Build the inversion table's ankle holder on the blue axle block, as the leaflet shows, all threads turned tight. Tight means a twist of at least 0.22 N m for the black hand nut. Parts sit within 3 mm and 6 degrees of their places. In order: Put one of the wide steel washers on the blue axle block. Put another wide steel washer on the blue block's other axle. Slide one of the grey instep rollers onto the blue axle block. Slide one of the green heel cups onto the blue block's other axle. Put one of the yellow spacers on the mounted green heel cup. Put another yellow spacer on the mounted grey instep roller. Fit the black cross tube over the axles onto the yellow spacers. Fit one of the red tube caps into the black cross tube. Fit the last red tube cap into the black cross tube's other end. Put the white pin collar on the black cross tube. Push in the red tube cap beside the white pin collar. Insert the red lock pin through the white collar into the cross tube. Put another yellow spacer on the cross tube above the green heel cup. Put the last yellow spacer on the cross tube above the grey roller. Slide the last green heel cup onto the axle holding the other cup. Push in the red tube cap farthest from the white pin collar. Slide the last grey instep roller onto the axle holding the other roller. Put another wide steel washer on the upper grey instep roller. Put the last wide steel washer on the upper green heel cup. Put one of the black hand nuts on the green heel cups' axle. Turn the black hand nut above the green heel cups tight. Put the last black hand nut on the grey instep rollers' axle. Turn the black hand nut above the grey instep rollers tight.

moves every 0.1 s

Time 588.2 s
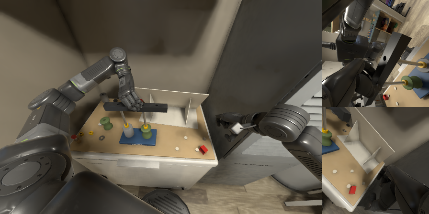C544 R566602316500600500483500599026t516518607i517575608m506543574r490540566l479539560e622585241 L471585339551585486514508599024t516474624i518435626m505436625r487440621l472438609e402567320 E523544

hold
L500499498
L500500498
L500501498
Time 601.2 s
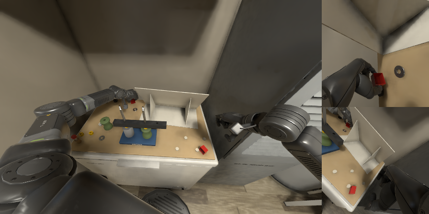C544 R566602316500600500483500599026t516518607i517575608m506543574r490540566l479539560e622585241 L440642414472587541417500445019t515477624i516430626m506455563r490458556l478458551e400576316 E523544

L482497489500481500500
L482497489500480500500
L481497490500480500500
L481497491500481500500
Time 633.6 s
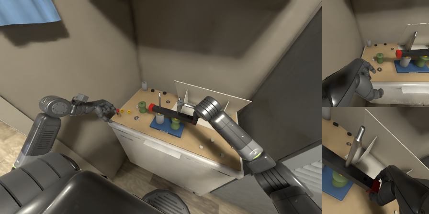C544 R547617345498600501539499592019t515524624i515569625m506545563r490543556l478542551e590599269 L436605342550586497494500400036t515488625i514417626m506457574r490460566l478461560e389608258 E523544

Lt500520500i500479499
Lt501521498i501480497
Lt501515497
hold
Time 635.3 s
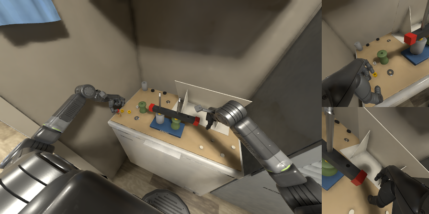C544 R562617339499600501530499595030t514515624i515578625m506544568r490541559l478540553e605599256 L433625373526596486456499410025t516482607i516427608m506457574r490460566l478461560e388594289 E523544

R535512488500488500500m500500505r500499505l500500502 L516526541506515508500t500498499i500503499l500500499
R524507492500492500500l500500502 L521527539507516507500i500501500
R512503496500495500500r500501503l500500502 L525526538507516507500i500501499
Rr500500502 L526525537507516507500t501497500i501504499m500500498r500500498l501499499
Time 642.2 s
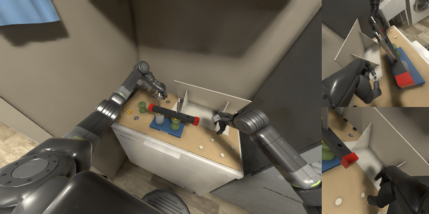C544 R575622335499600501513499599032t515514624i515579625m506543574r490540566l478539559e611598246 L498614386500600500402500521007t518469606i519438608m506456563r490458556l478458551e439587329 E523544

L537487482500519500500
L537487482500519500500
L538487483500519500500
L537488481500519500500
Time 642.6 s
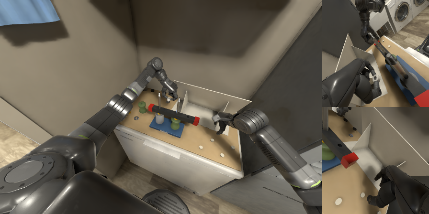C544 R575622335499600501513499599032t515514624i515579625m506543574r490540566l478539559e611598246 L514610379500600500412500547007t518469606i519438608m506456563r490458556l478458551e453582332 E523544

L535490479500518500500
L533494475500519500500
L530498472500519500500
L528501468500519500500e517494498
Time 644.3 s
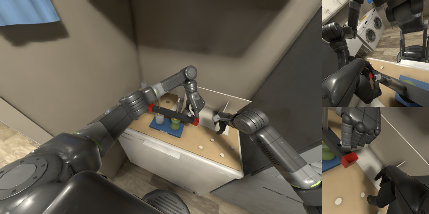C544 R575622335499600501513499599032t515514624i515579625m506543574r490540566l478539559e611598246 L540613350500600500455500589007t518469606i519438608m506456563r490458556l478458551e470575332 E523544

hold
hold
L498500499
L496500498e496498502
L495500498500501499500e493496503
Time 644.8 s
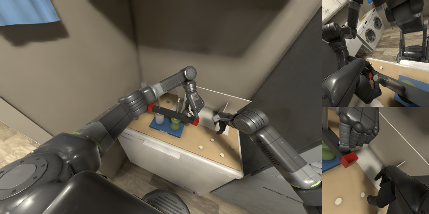C544 R575622335498600501513499599032t515514624i515579625m506543574r490540566l478539559e611598246 L540613350500600500455500589007t518469606i519438608m506456563r490458556l478458551e469575332 E523544

L495500498e494496503
L494500498
L495500497
R499499499 L496501498
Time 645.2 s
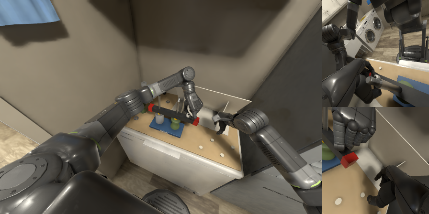C544 R575622335499600501513499599032t515514624i515579625m506543574r490540566l478539559e611598246 L538614349501600500456500590007t518469606i519438608m506456563r490458556l478458551e466575333 E523544

L498502499
L499502499
L499502499
hold
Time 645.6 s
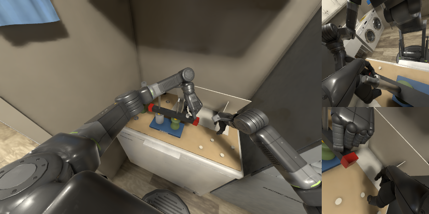C544 R575622335499600501513499599032t515514624i515579625m506543574r490540566l478539559e611598246 L538615349501600500456500590007t518469606i519438608m506456563r490458556l478458551e466576333 E523544

hold
Lt501495498m500499500r500499500
L499499499
hold
Lt500497499i500505498
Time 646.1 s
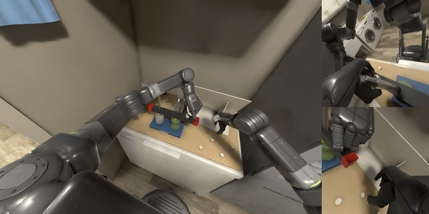C544 R575622335499600501513499599032t515514624i515579625m506543574r490540566l478539559e611598246 L538615349501600500456500590008t518469606i519438608m506455563r490457556l478458551e466576333 E523544

Lt499500500i500500501m500501500r500501500
Lt499501500i500499500
Lt499502500i500498500
Lt500503500i500498499
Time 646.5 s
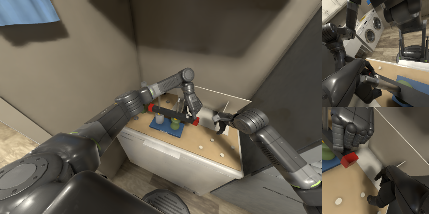C544 R575622335499600501513499599032t515514624i515579625m506543574r490540566l478539559e611598246 L538615349501600500456500590009t518470607i518437609m506456563r490458556l478458551e466576333 E523544

Lt500503500i500497499
Lt499507500i499492499m500501504r500501502l500501501
Lm500500506r500501506l501503503
Lm500500506r500501506l501502505
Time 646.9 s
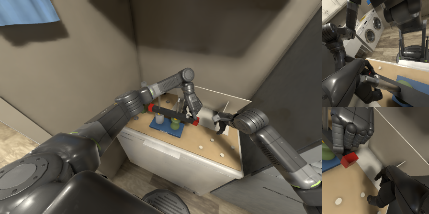C544 R575622335499600501513499599032t515514624i515579625m506543574r490540566l478539559e611598246 L538615349501600500456500590017t517476607i518431608m506456565r490459557l478459552e466576333 E523544

Lt500501500m500500506r500501503l500501503
Lm500500505r500500502l500500502
Lm500500504r500500502l500500502
L502495500r500500502
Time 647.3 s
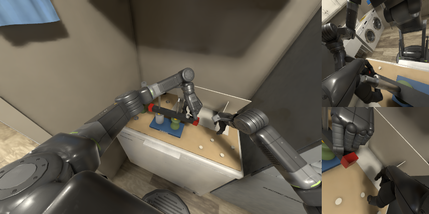C544 R575622335499600501513499599032t515514624i515579625m506543574r490540566l478539559e611598246 L538615349501600500456500590021t517478607i517428608m506456573r490459563l478461556e466576333 E523544

L506486501r500500502l501500502
L505480493r500500502l501500502
L497479477
R496498501500501502500 L484482466500500499500
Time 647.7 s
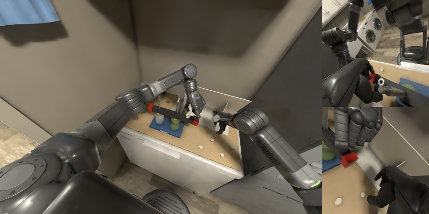C544 R575622335498600501513499599032t515514624i515579625m506543574r490540566l478539559e611598246 L539609347501600500456500590021t517478607i517428608m506456574r490460565l479461559e465574333 E523544

R489496506500502504500 L469485466e459510503
R481494513501503506500 L459487477e455506502
R475492519501504509500 L455490494e458501501
R472492521502505511500 L460492504
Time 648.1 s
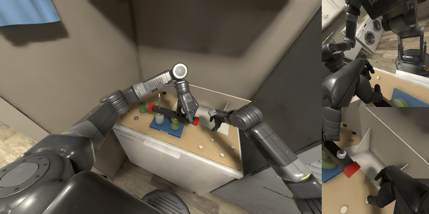C544 R568620340489599502517500598032t515514624i515579625m506543574r490540566l478539559e607600251 L525603336502600501456500590021t517478607i517428608m506456574r490459566l479461559e448577334 E523544

R471492521502505511500e483502519 L470494506500500500500
R476493518502504509500 L483496503
R483494513502503507500 L493498501
R490497506502502504500
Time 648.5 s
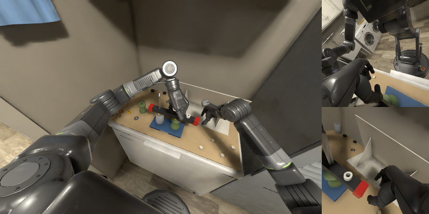C544 R558617348476597505523501597032t515514624i515579625m506543574r490540566l478539559e601600258 L516602338502600501456500590021t517478607i517428608m506456574r490459566l479461559e441576333 E523544

R496498501501501502500
R499498499
hold
R500499499
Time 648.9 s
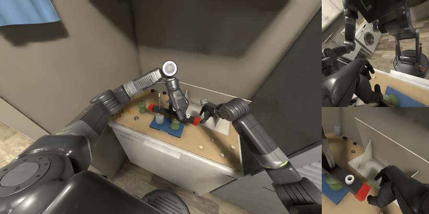C544 R556617349475597506524500597032t515514624i515579625m506543574r490540566l478539559e600601258 L516602338502600501456500590021t517478607i517428608m506456574r490459566l479461559e441576334 E523544

hold
hold
L501499498
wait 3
R499499499
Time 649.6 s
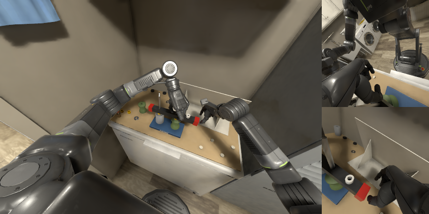C544 R557617349475597506524500597032t515514624i515579625m506543574r490540566l478539559e600601258 L516602338502600501456500590021t517478607i517428608m506456574r490459566l479461559e441576334 E523544

R497499500
R496499501
R495498501
R496499500
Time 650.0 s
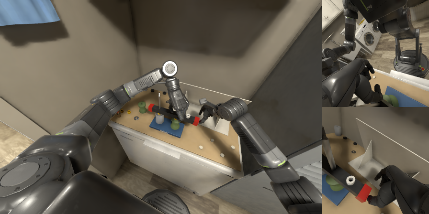C544 R555617349475597506524500597032t515514624i515579625m506543574r490540566l478539559e599601259 L516602338502600501456500590021t517478607i517428608m506456574r490459566l479461559e441576334 E523544

R496499500
R497499500
R497499500
R498499500
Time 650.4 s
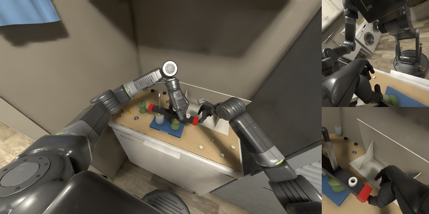C544 R554617350475597506524500597032t515514624i515579625m506543574r490540566l478539559e598601260 L516602338502600501456500590021t517478607i517428608m506456574r490459566l479461559e441576334 E523544

R498499500
R498499500
R498499500
R498498500
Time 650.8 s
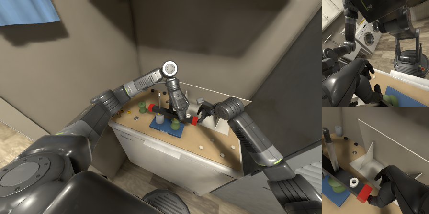C544 R553617350475597506524500597032t515514624i515579625m506543574r490540566l478539559e597601260 L516602338502600501456500590021t517478607i517428608m506456574r490459566l479461559e441576334 E523544

R498498500
R497499500
R497499500
R498499499
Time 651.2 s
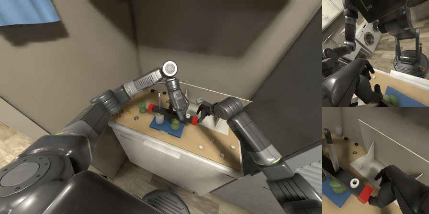C544 R552617351475597506524500597032t513514624i515579625m506543574r490540566l478539559e597601261 L516602338502600501456500590021t517478607i517428608m506456574r490459566l479461559e441576334 E523544

R500499498t503501500
hold
R500499499
Rt503501500
hold
Rt504501500
R501499498
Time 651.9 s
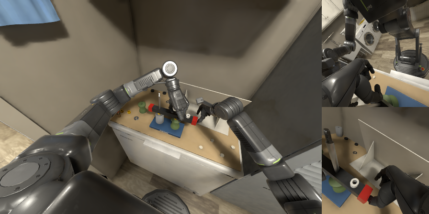C544 R552617350475597506524500597032t514514624i515579625m506543574r490540566l478539559e597601261 L516602338502600501456500590021t517478607i517428608m506456574r490459566l479461559e441576334 E523544

R503499497
R504498497
hold
R502499498t500500501
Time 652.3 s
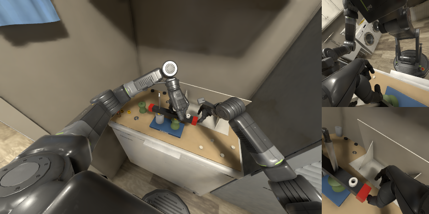C544 R554617350475597506524500597031t517515624i515579625m506543574r490540566l478539559e598601260 L516602338502600501456500590021t517478607i517428608m506456574r490459566l479461559e441576334 E523544

Rt498500500
hold
Le503504499
Le506511497
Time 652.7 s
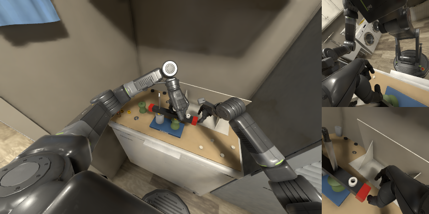C544 R554617350475597506524500597031t516515624i515579625m506543574r490540566l478539559e598601260 L516602338502600501456500590021t517478607i517428608m506456574r490459566l479461559e441577333 E523544

Le510517495
Le512519494
Le513519494
R506494498 L501498498500497499500
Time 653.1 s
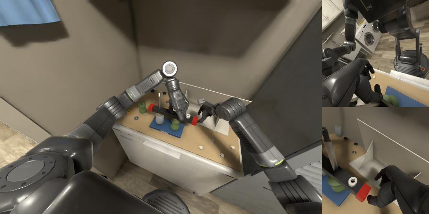C544 R554617350475597506524500597031t516515624i515579625m506543574r490540566l478539559e598601260 L516602338502600501456500590021t517478607i517428608m506456574r490459566l479461559e446584331 E523544

R513487496 L503496497499494498500
R522479493 L504492496499490497500
R529474492 L505491495498486495500
R528474492 L505490494497483494500
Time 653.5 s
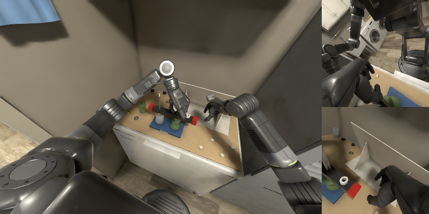C544 R563610348475597506524500597031t516515624i515579625m506543574r490540566l478539559e603597258 L518599337507600499444504583021t517478607i517428608m506456574r490459566l479461559e444587330 E523544

R521480493 L504489494497483493500
R512488496 L501489495497483493500
L498490495496483492500e482513490
R500499499 L493491495495484491500
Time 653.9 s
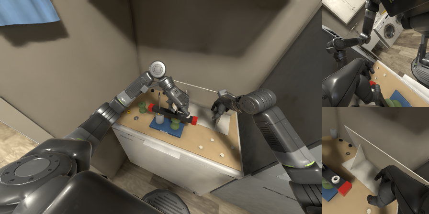C544 R568604346475597506524500597031t516515624i515579625m506543574r490540566l478539559e606595257 L519596335516599498428513568021t517478607i517428608m506456574r490459566l479461559e436591327 E523544

L488492496495485490500
L482493496494485489500
L477495496493486488500
L471498496493487488500
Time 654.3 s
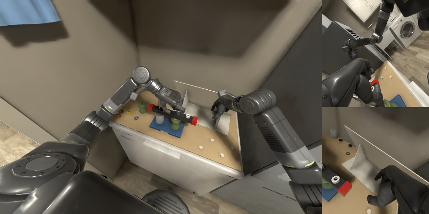C544 R569605346475597506524500597031t516515624i515579625m506543574r490540566l478539559e606595257 L513593334534594495417532546021t517478607i517428608m506456574r490459566l479461559e423597319 E523544

L466501496493487488500
L461505497493486488500
L458508498493486489500
L456512498494485491500
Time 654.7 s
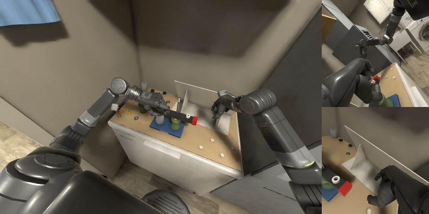C544 R569605346475597506524500597031t516515624i515579625m506543574r490540566l478539559e607595257 L498594333551586494417550525021t517478607i517428608m506456574r490460566l479461559e403602302 E523544

L456515499494484493500
L458519500495483496500e472509444
L462520501496482498500
L465521503496481500500
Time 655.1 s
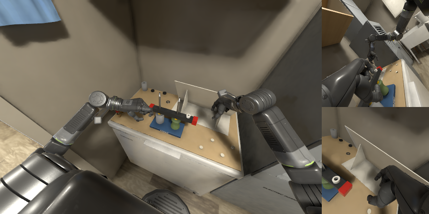C544 R569605346475597506524500597031t516515624i515579625m506543574r490540566l478539559e607595257 L481601334558581502419558501021t517478607i517428608m506456574r490459566l479461559e391605279 E523544

L468521504497481502500
L472521506497481503500
L477519508497482504500
L480518511497482505500
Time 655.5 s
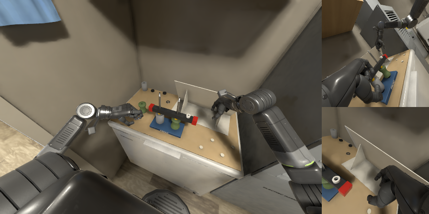C544 R569605347475597506524500597031t516515624i515579625m506543574r490540566l478539559e607595257 L468610337553584514420555476021t517478607i517428608m506456574r490460566l479461559e388607263 E523544

L482516513497482506500
L483515517497482507500
L484513520497482507500
L484511525497482506500
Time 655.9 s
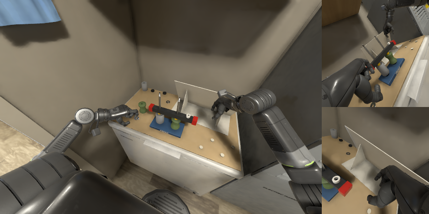C544 R569605347475597506524500597031t516515624i515579625m506543574r490540566l478539559e607595257 L460617345541589522425546453021t517478607i517428608m506456574r490460566l479461559e387606259 E523544

L483508531497482506500
L481505538497481505500
L478503543496481504500
L476502543495481503500
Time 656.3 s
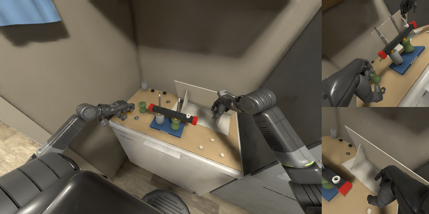C544 R569605347475597506524500597031t516515624i515579625m506543574r490540566l478539559e607595257 L451620360528592526438538432021t517478607i517428608m506456574r490460566l479461559e386604266 E523544

L474502540495482503500
L474504533494482501500
L475506526492482500500
L476508520491483499500
